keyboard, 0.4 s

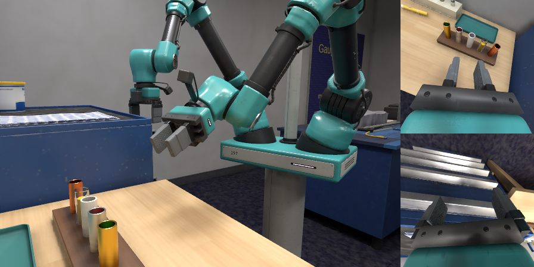R -188 107 945, 0 100 0, 82 0 -58, 94. L -67 110 527, -56 46 -69, -78 0 63, 32. Camera 257, 0 17 99, 100 -1 0

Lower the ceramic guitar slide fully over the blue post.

esc
